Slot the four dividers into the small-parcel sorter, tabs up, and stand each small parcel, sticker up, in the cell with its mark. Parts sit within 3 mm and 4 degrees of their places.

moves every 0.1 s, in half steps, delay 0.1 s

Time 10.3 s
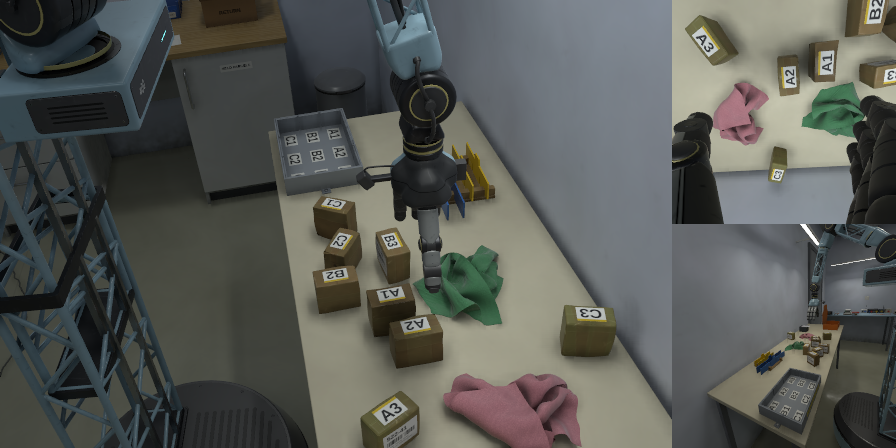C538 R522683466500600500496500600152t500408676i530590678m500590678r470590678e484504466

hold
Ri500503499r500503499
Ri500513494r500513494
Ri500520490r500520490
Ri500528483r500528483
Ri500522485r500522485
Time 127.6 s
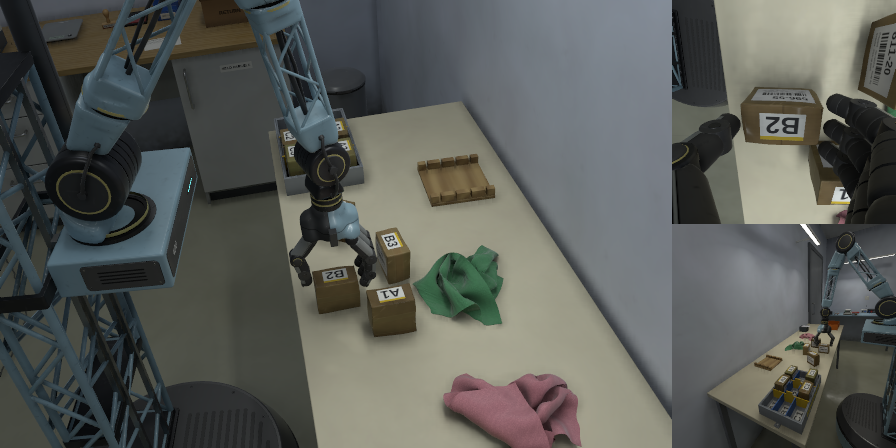C538 R481734508500600500599500514093t500438676i530553678m500555679r470553678e452553499

Ri500495500m500496500r500495500
Ri500495500m500495500r500495500
Ri500501500m500495500r500501500
Rm500495500r500501500
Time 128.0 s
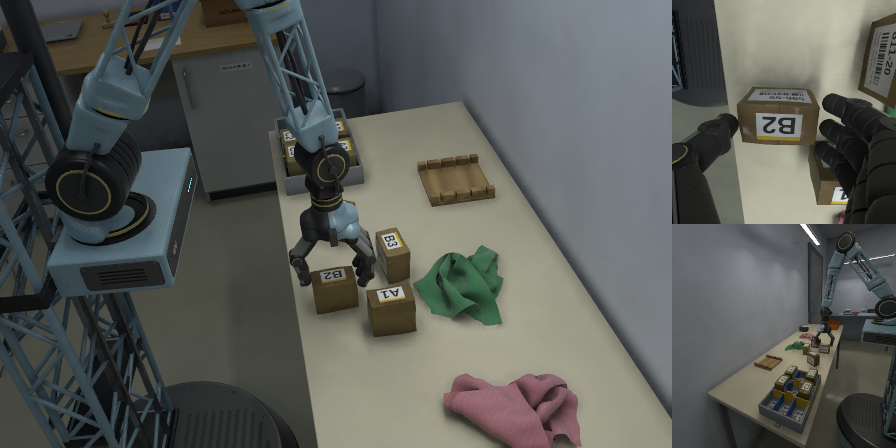C538 R481734508500600500599500514090t500436676i530549678m500549679r470550678e452553499

Rt500504500i500499500m500500499r500499500
Rt500508500i500497500m500498500r500497500
Rt500512500i500494500m500496500r500495500
Rt500513499i500494499m500494499r500494499
Rt500512500i500494499m500493499
R500490500i500493499r500493499
R500472500
R502446511500496500500
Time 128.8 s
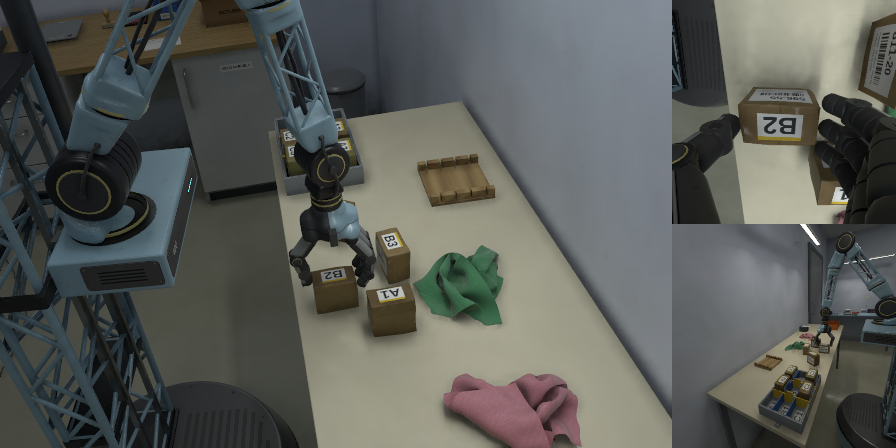C538 R481733508500600500599500514086t500440676i530548678m500549678r470549678e450552498

R504426528500492500500
R509416556500484500500
R511418584500476500500
R511428607500470500500
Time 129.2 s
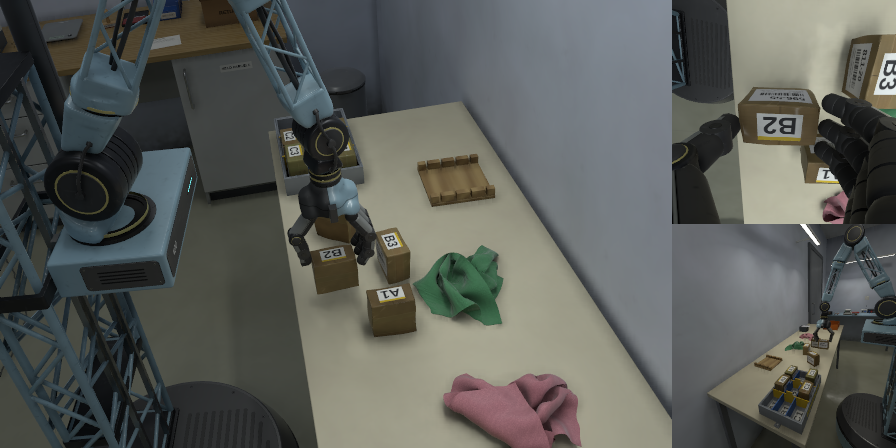C538 R481721513500600500598500520086t500440676i530548678m500549678r470549678e439545497

R512442620500466500500
R510454626502464501500
R505464630502464501500
R501470632502464501500
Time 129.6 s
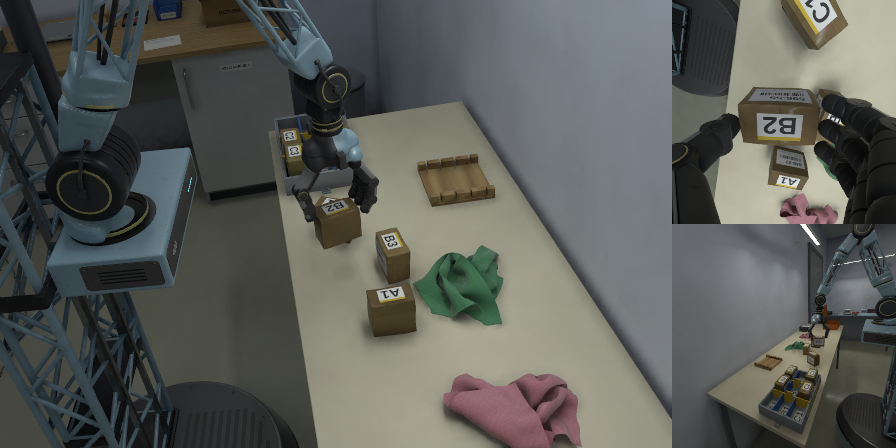C538 R484708536500600499591500541086t500440676i530548678m500549678r470549678e431542503

R498476632502464501500e521512532
R495480632502464501500e527514534
R491482632500464500500e528516540
R487484634500462500500
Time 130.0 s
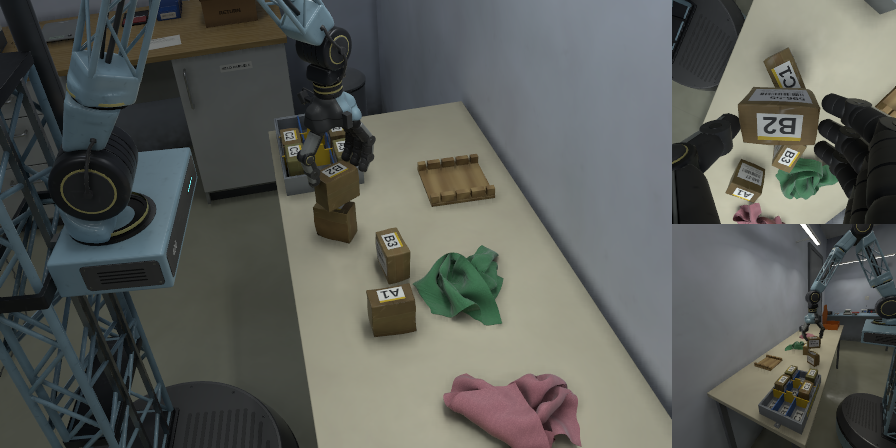C538 R484703565500600499576501565086t500440676i530548678m500549678r470549678e435544513

R484486634503462500500
R483490633503460500500
R478492632503460500500
R475496633500460500500
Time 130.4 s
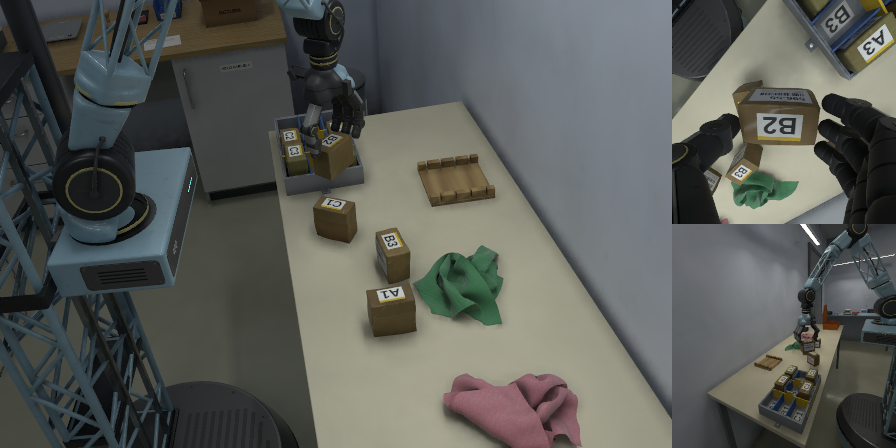C538 R481700592500600499555501583086t500440676i530548678m500549678r470549678e441550524

R474498632502458501500
R471500629502458501500
R469502628503456500500
R466508629501454498500
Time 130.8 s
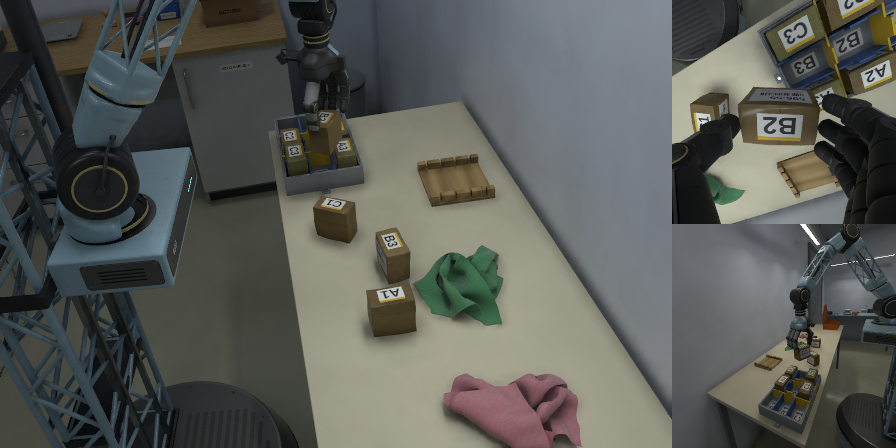C538 R476700619499600499529501596086t500440676i530548678m500549678r470549678e448558537

R464512627501454498500
R465518620501456498500e529560573
R468522603503460500500e525558565
R476528574502470501500
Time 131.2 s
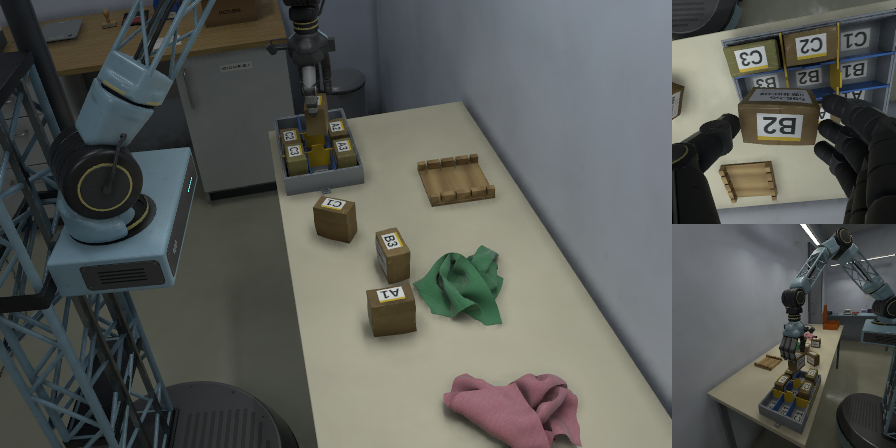C538 R469703644500600499498501600086t500440676i530548678m500549678r470549678e454570552

R484528545502480501500
R491522523501490498500
R497510508
hold
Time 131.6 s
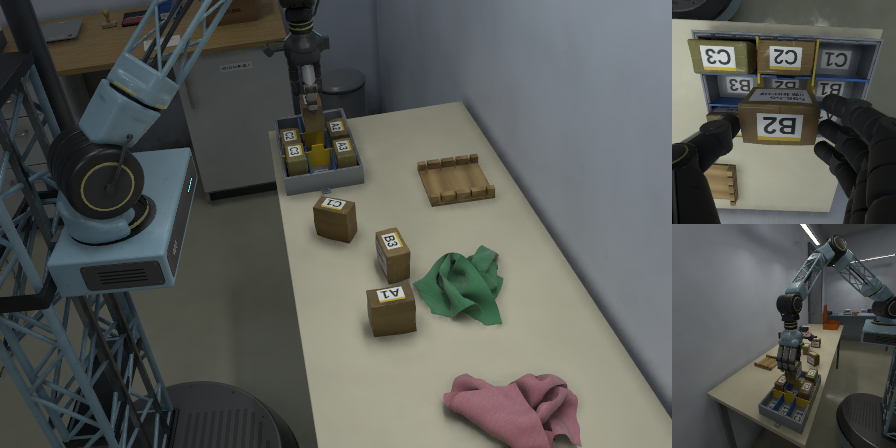C538 R466708653500600499485501599086t500440676i530548678m500549678r470549678e455575558

R501498498502500501500
R501498498
hold
R498500499
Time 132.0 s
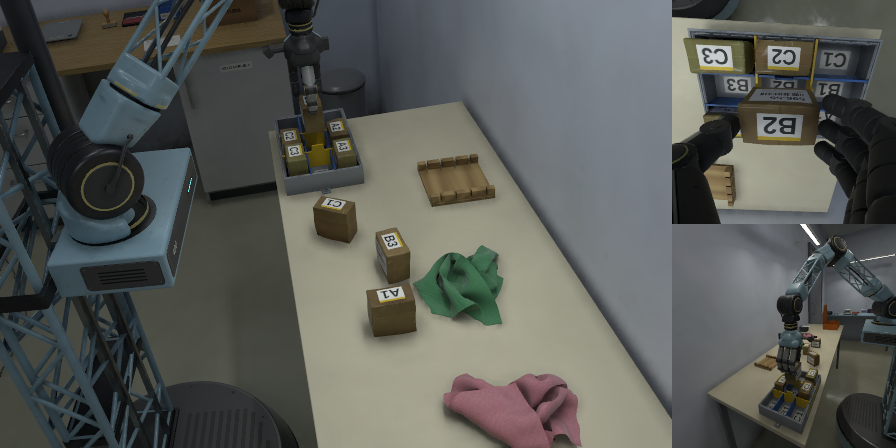C538 R466708653500600500485500599086t500440676i530548678m500549678r470549678e455575558

R499506502
R500514503
R501528506
R500540503
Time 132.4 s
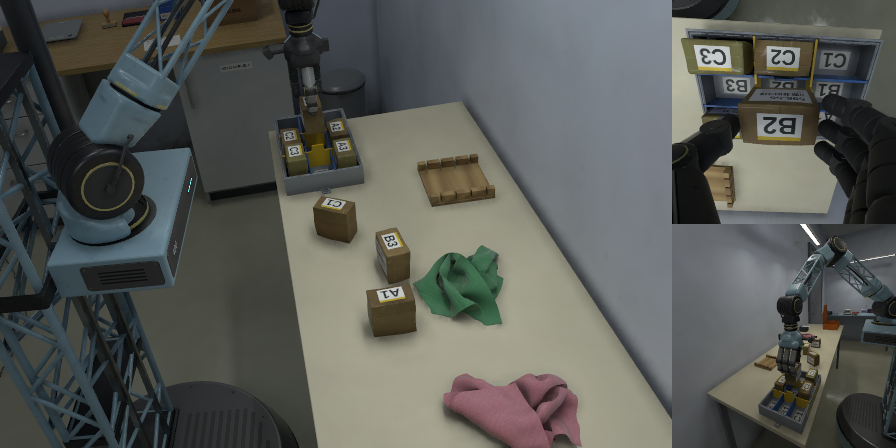C538 R466710653500600499485500599086t500440676i530548678m500549678r470549678e456576559

R499554502
R500562500
R498564499
R500562500
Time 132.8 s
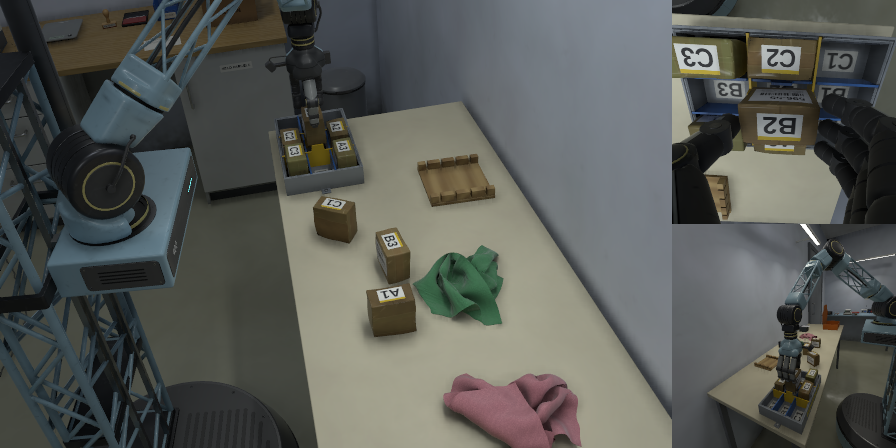C538 R466722654500600499485501599086t500440676i530548678m500549678r470549678e458582564

R500552500
R501542498
R498526499
R498514499
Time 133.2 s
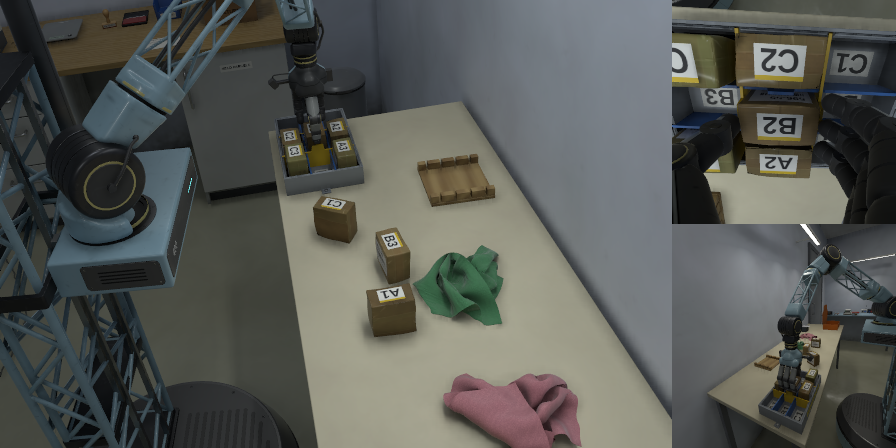C538 R466731654500600499485501599086t500440676i530548678m500549678r470549678e459586567

hold
R501500498
hold
hold
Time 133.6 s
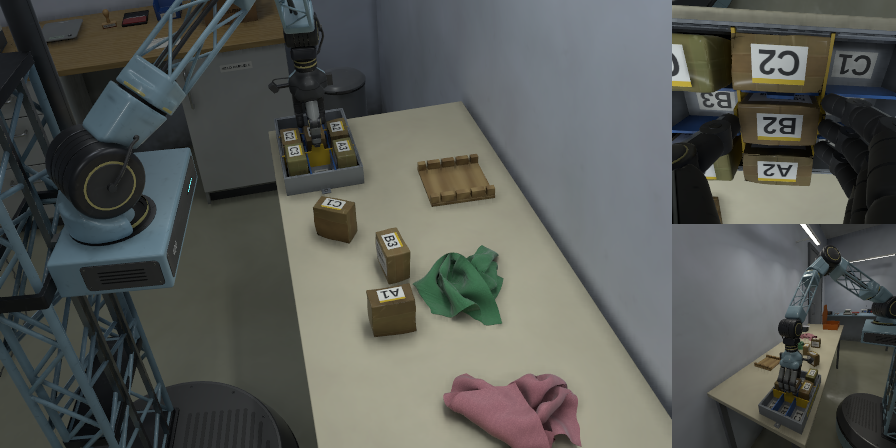C538 R466733654500600500485500599086t500440676i530548678m500549678r470549678e459587568

Rt500508500i500495500m500495500r500495500
R500498500t500503500i500498500m500498500r500498500
R500496500t500499500i500501500m500501500r500501500
R500492500
R501476498i500501500m500501500r500501500
R504460491t500499500i500501500m500501500r500501500e502478477
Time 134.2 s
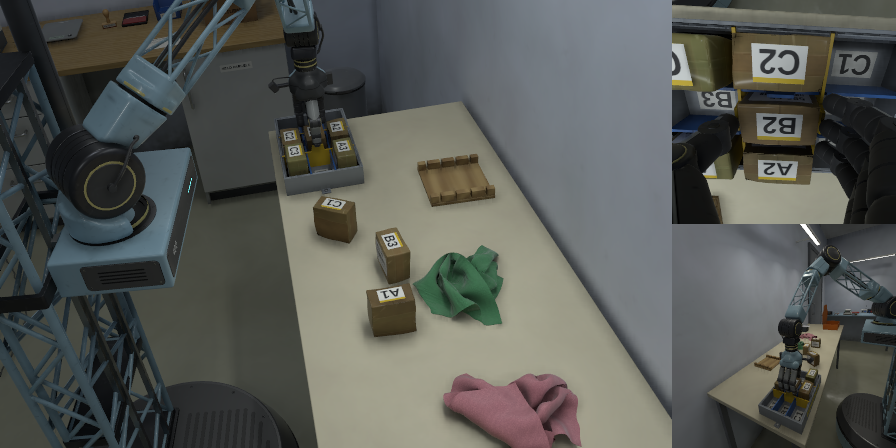C538 R466731654500600500485500599090t500437676i530550678m500551678r470550678e459586567

R513446465502500501500t500497500i500503500m500503500r500503500
R523444435t500494500i500509500m500509500r500509500
R536450403503498502500t500494500i500512500m500511500r500512500
R542460385503498502500t500497500
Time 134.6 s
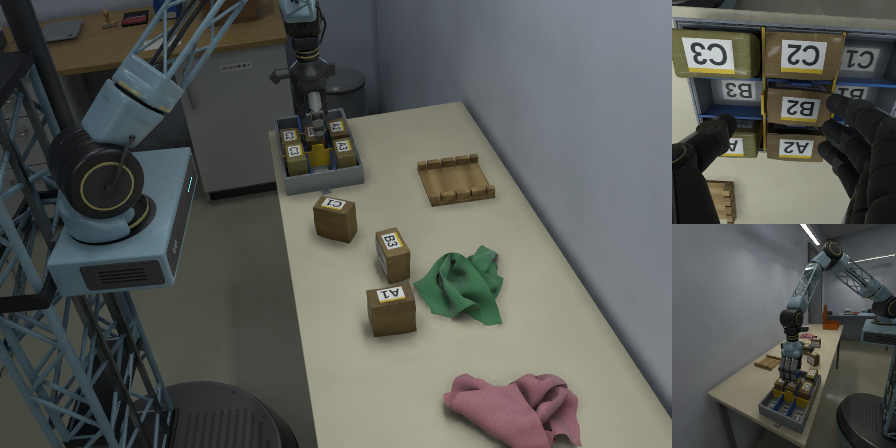C538 R470721643500600501484499599101t500433676i530557678m500558678r470558678e460577554

R548470372503498502500t500500501r500505500
R549476370503498500500t500502500
R549484370503498500500t500503500
R548488372502498501500e509468395
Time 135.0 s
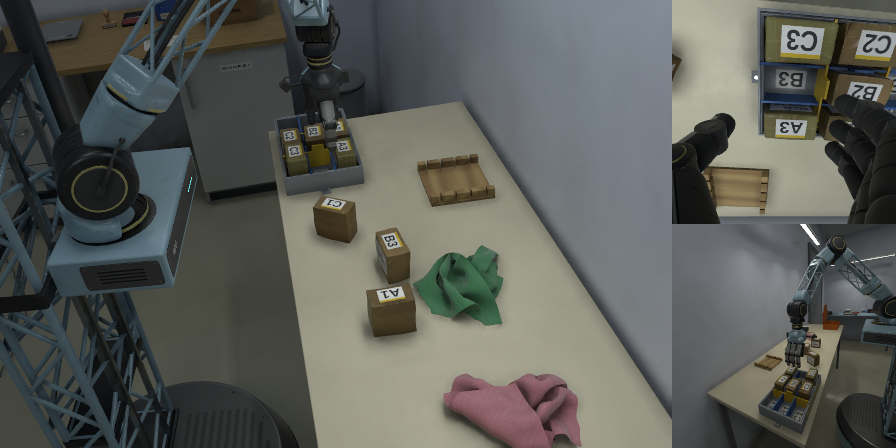C538 R478716620500600504483496598105t500434676i530562678m500562678r470562678e460568539

R549492370503498502500e510476394
R549494368503498502500
R549498368503498502500
R548500369502498501500
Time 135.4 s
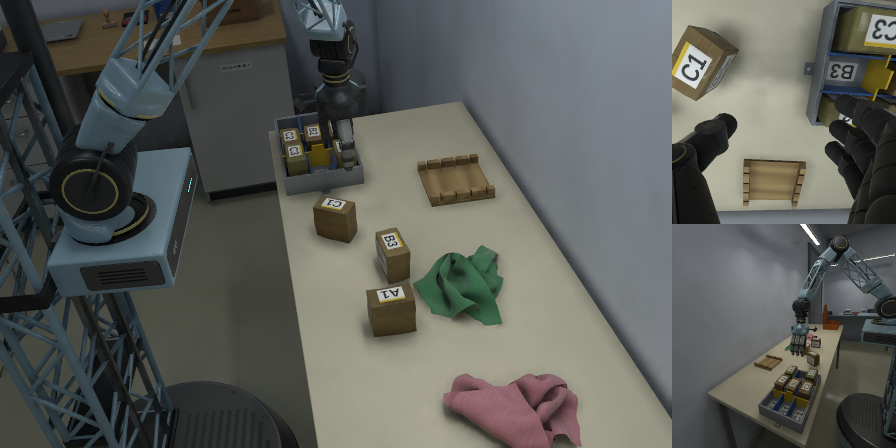C538 R488715594499600507481493598103t500435676i530562678m500562678r470562678e461562518

R549502370502498501500
R548504369502498501500
R548508369503498502500
R549512370503496502500
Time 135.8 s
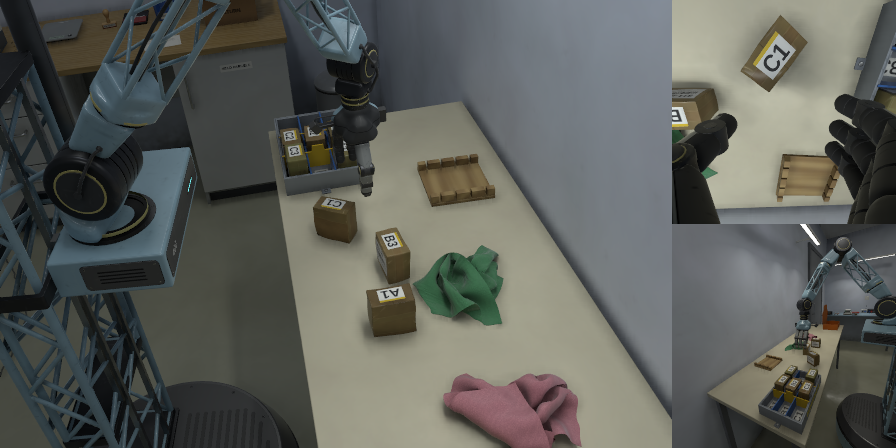C538 R498715565497600509479490597103t500435676i530562678m500562678r470562678e460560493

R548514372e501514400
R546518375503498500500e500518404
R542522387503498500500
R535526407
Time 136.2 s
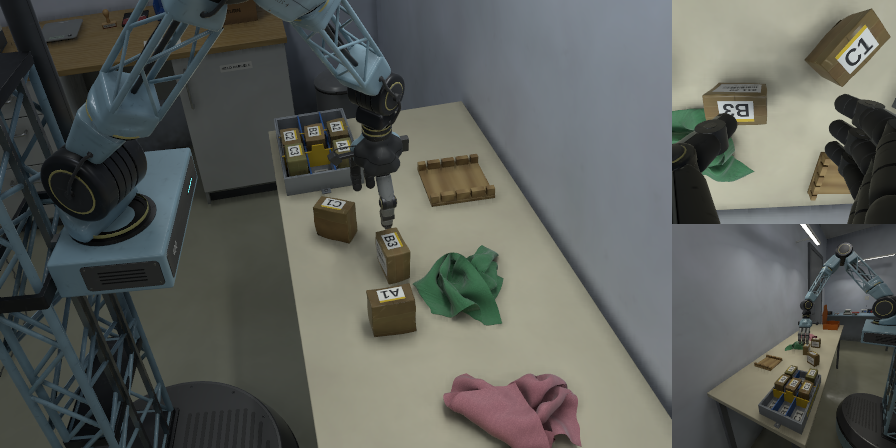C538 R507719540497599512477487597103t500435676i530562678m500562678r470562678e461563473

R524528436500500500500
R514526463500500500500
R506516485
R502506494
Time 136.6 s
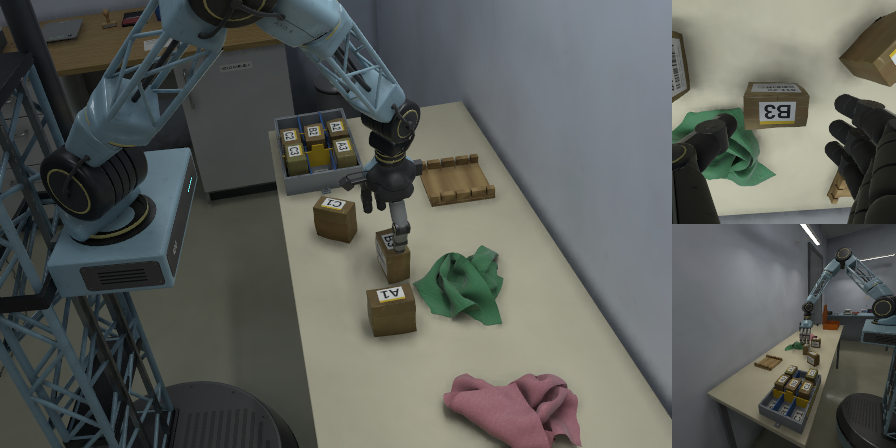C538 R511724530496599513477487596103t500435676i530562678m500562678r470562678e463567467

hold
hold
hold
R502514501
R502528504500498500500
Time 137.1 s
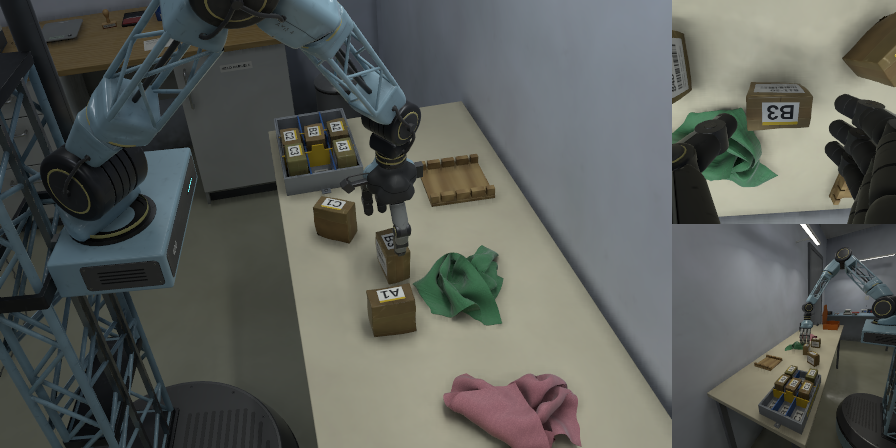C538 R511724530496599513477487596103t500435676i530562678m500562678r470562678e463566468

R502540504
R502542501
R498538499
R498528499
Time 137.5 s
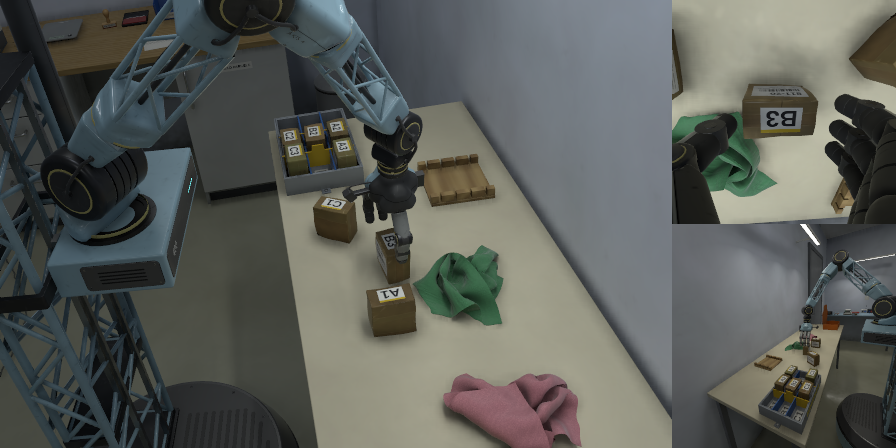C538 R511732531496599513476487596103t500435676i530562678m500562678r470562678e469572469

R500514500
R500504500
hold
hold
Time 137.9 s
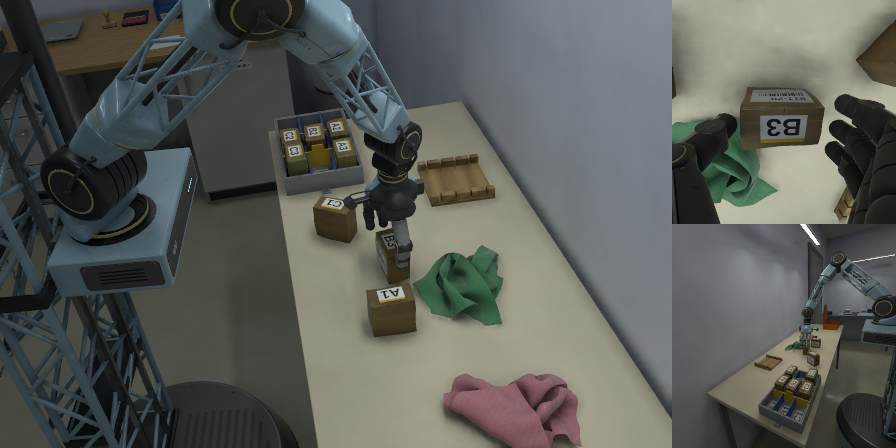C538 R511735531496599513476487596103t500435676i530562678m500562678r470562678e470572470

Rt500503500i500496500m500496500r500497500
Rt500505500i500495500m500495500r500495500
Ri500495500m500495500
Ri500495500m500495500r500495500
Rt500502500i500495500m500495500r500495500
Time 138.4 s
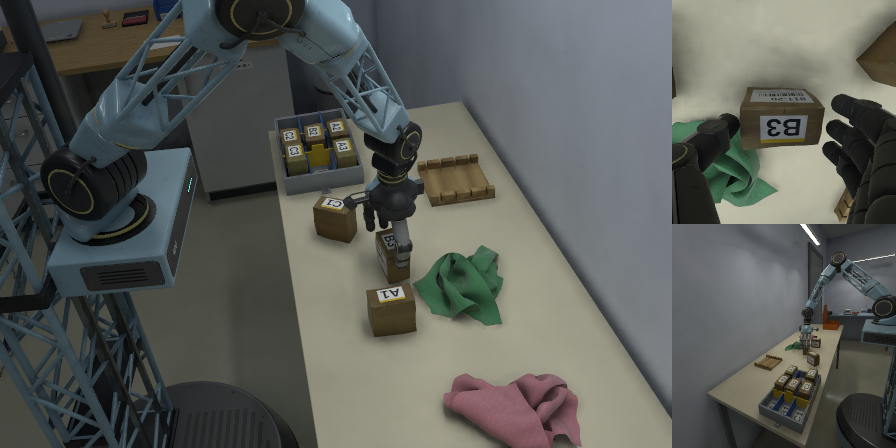C538 R511735531496599513476487596095t500439676i530558678m500558678r470558678e470572470

Rt500502500i500495500m500495500r500495500
Rt500503500i500495500m500499500r500495500
Rt500499500i500495500r500495500
Rt500501500i500499500r500499500
Rt500505500i500499500m500498500r500499500
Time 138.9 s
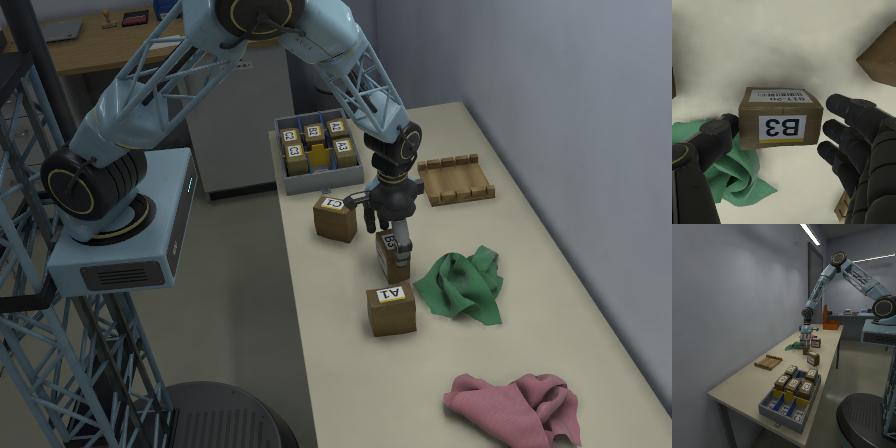C538 R511735531496599512476487596090t500440676i530553678m500554678r470553678e470572470

Rt500510500i500497500m500496500r500498500
Rt500512500i500495500m500494500r500496500
R500490500r500495500
R499474502t500511500i500493500m500493500r500494500
R495452506
R493432517
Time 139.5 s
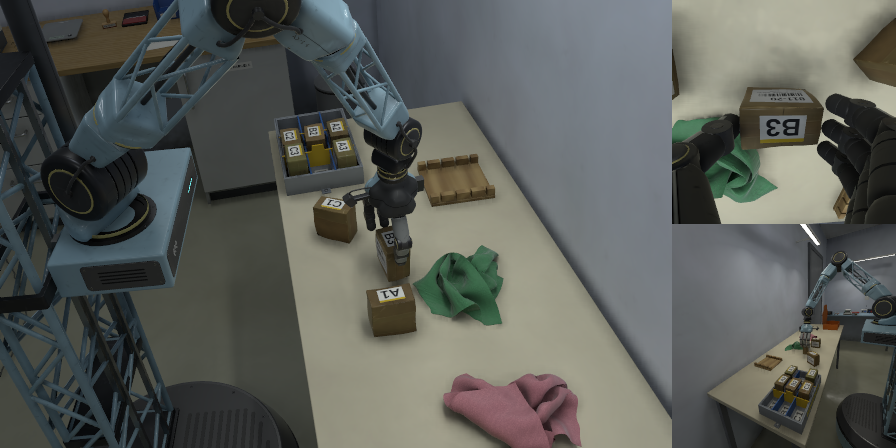C538 R511731531496599512476487596088t500442676i530552678m500553678r470553678e468571470

R486420537500502500500
R475416558
R464424580500502500500
R460436592
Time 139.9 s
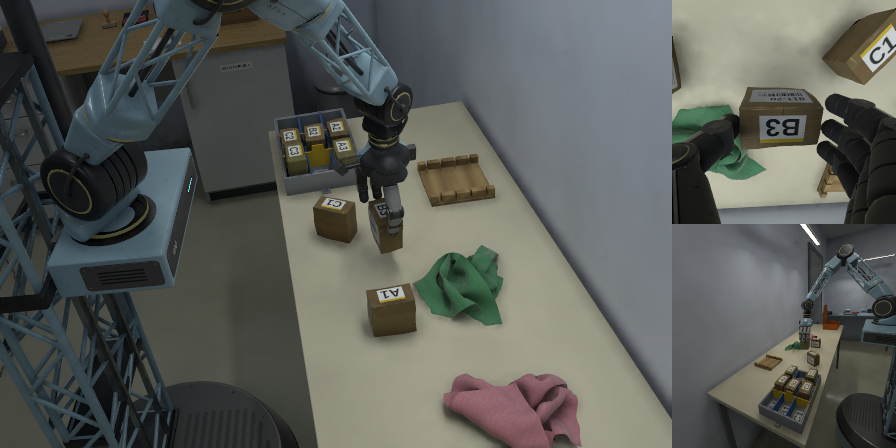C538 R506714542497599512477487597088t500442676i530552678m500553678r470552678e457560474

R457450600502502501500e480476548
R455460603502502501500
R454468605502502501500
R454474608500502500500
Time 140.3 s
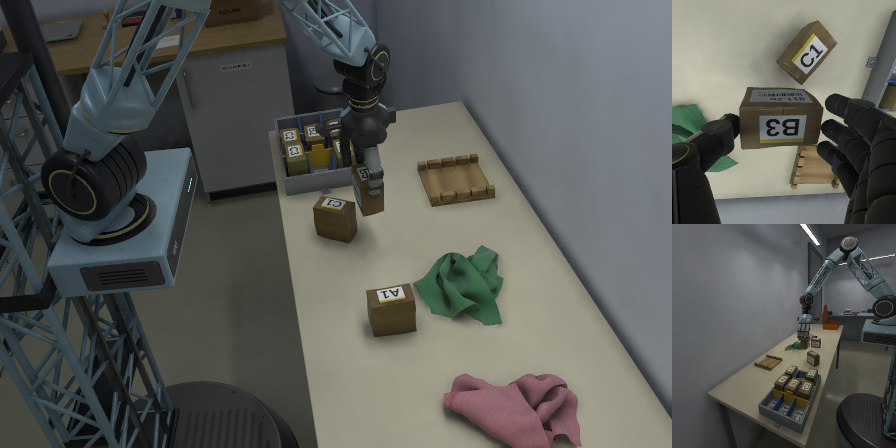C538 R498705562497599513479487597088t500442676i530552678m500553678r470552678e454555486

R454478608500504500500
R453482609
R453488609502502501500
R453492609502502501500
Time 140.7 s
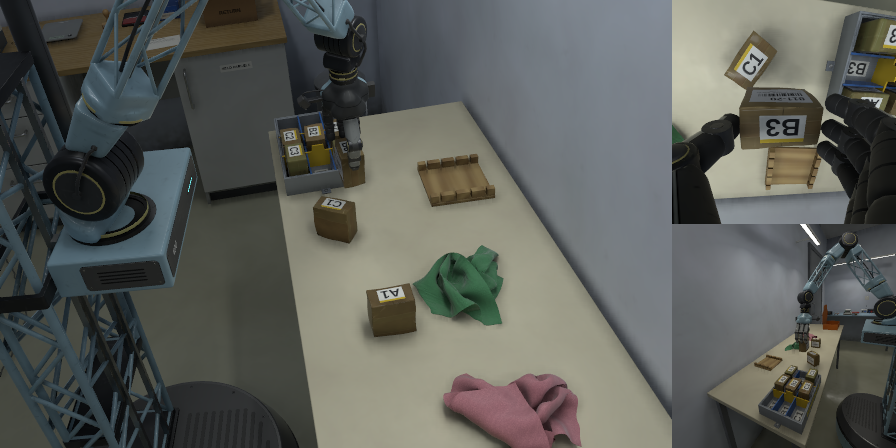C538 R489702584497599512481488597088t500442676i530552678m500553678r470552678e453554500

R454496608
R453498609502502501500
R451504608502502501500e510518574
R453508609501504498500e510520579
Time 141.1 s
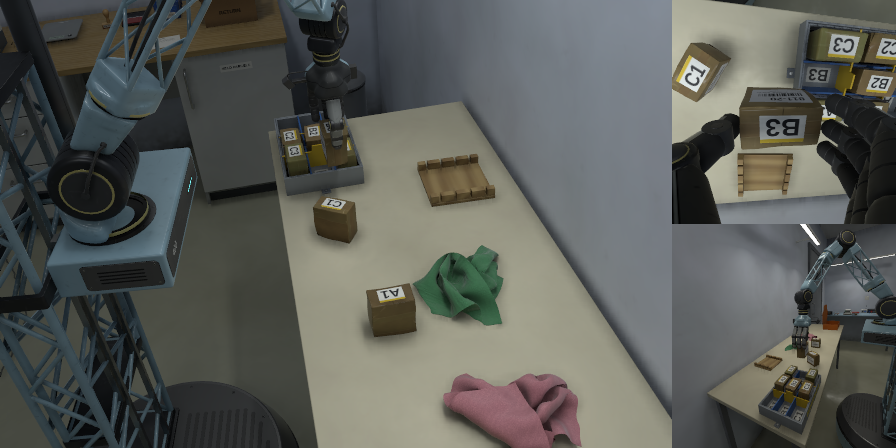C538 R479702606497599512483487598088t500442676i530552678m500553678r470552678e454556515

R454512600e508522577
R461518588e506522571
R471522563502502501500
R482522541
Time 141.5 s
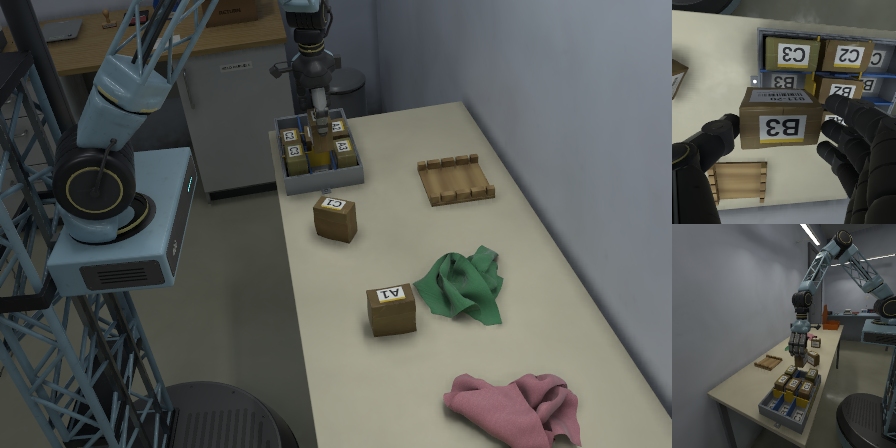C538 R472705623498599512484488598088t500442676i530552678m500553678r470552678e456560527

R490516520
R497508508
hold
R501498498
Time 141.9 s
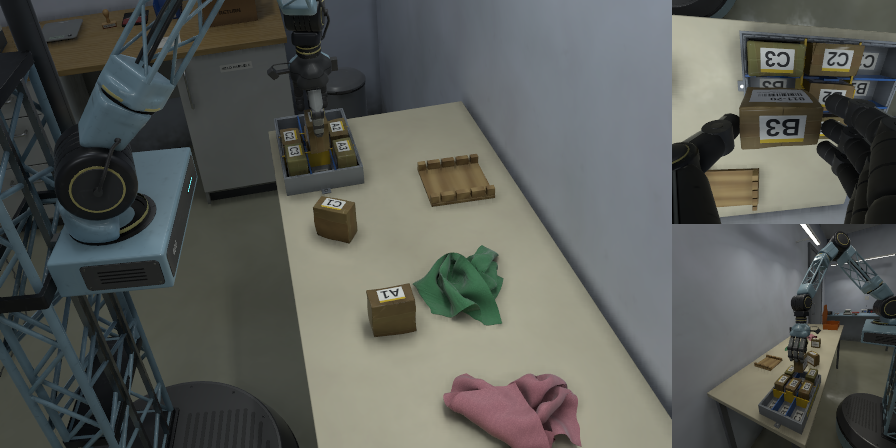C538 R471708627497599513485487598088t500442676i530552678m500553678r470552678e457563533

hold
hold
R500502497503500500500
R500506497506500499500
R499518494509500501500
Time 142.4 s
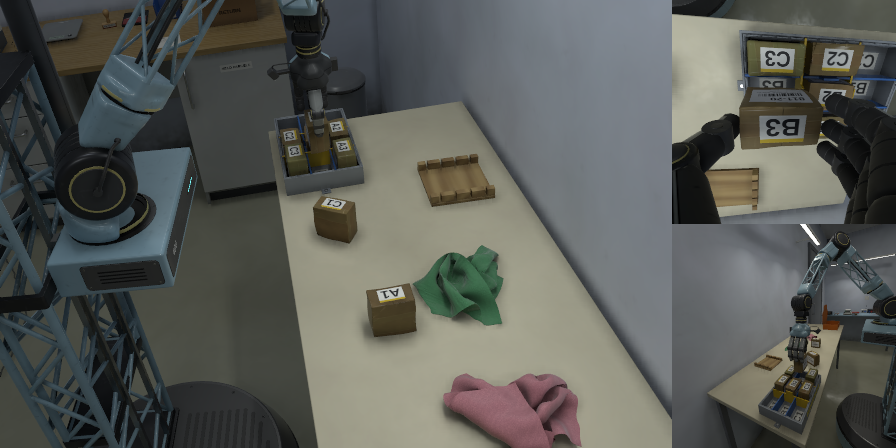C538 R471708627497599514485486598088t500442676i530552678m500553678r470552678e457563532

R500532493510498503500
R500552493
R500564497
R497572500
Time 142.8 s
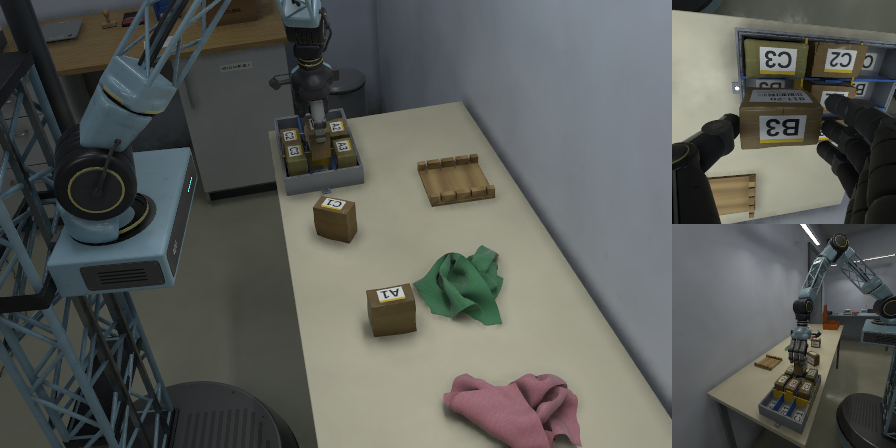C538 R471716626496598519484481597088t500442676i530552678m500553678r470552678e461567534

R500568500
R501556498
R500544497
R500528500
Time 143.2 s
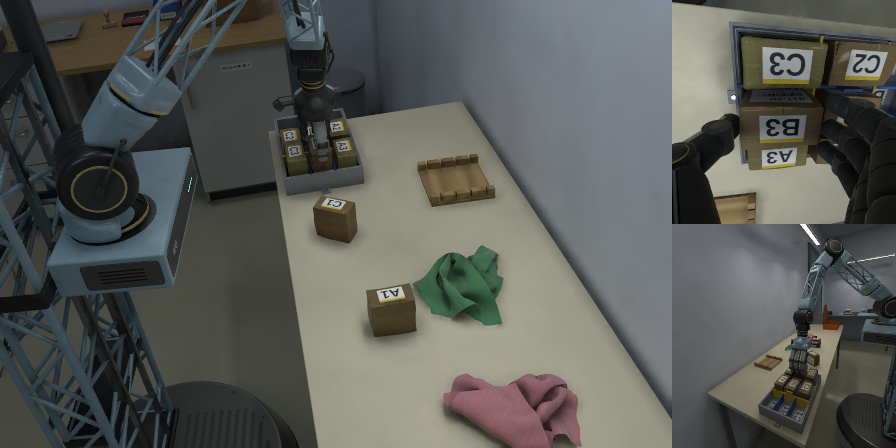C538 R471729626496598519484481597088t500442676i530552678m500553678r470552678e465573540

R500516500
hold
hold
R498500499
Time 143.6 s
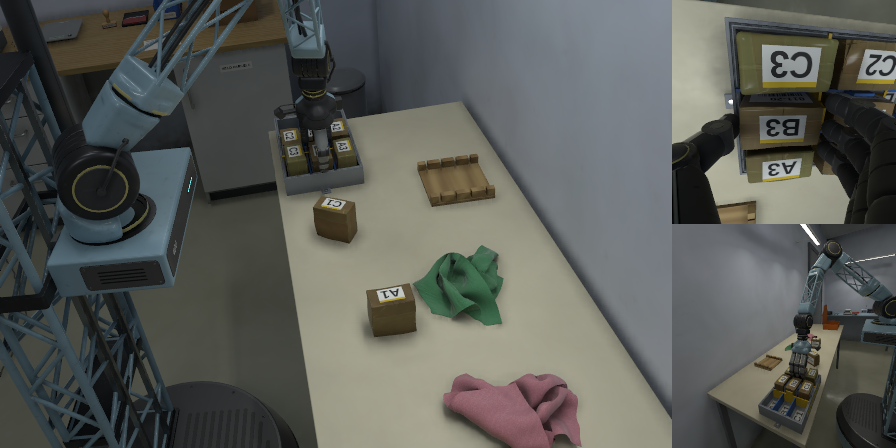C538 R471732626496598519484481597088t500442676i530552678m500553678r470552678e465574542

hold
hold
Rt500505500i500497500m500497500r500497500
R499500502t500501500i500499500m500499500r500499500
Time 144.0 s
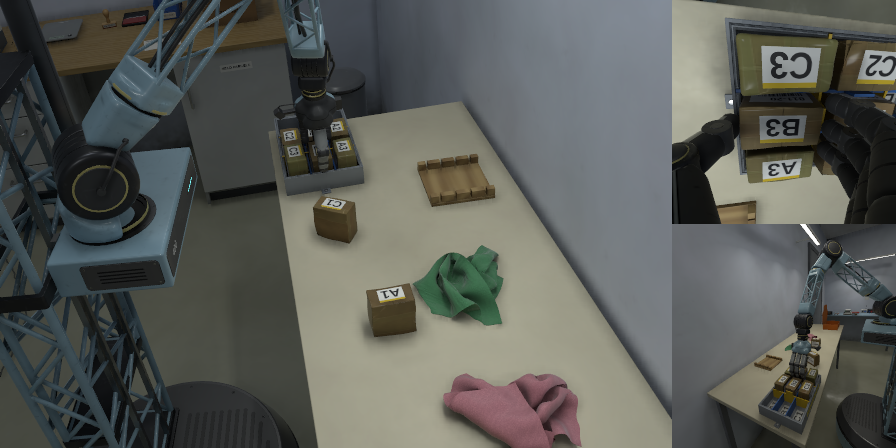C538 R471732626496598519484481597088t500441676i530552678m500553678r470552678e465574542

R499498502t500499500i500501500m500501500r500501500
R499496502r500501500
R500486500t500499500i500501500m500501500r500501500
R500474500t500499500i500502500m500502500r500502500
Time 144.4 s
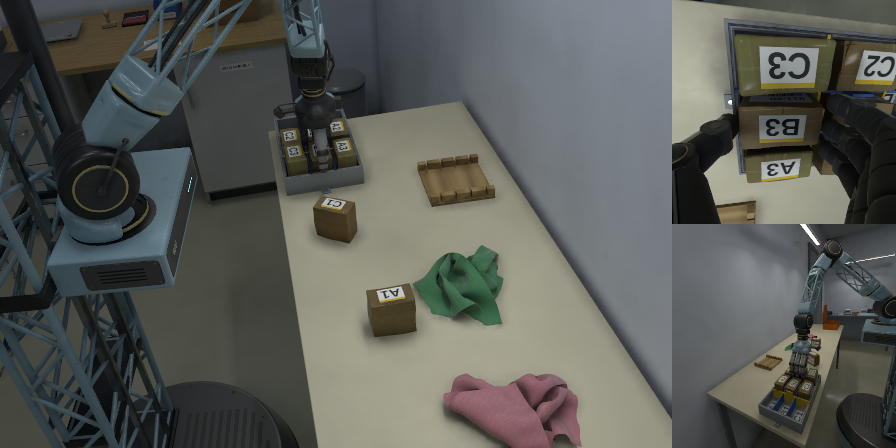C538 R470732626496598519484481597092t500439676i530554678m500554678r470554678e464573542

R500468500t500495500i500506500m500506500r500506500
R500472500i500508500m500507500r500508500
R500484500
Rt500499500
